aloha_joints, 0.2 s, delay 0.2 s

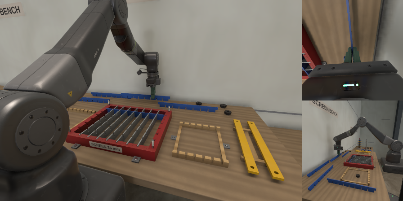R joints -4 63 50 0 66 -87, 737 -24 49, 0 -1 -100, 100 2 0, 4. Torso joints 495. Base. Camera -61 -279 345, 88 30 -36, 31 -95 -2
[-0.063, 1.104, 0.878, -0.006, 1.160, -1.522, 0.03, 0.495, 0.000, 0.000, 0.000]

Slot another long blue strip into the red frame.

[-0.059, 0.922, 1.059, -0.006, 1.160, -1.526, 0.00, 0.495, 0.000, 0.000, 0.000]
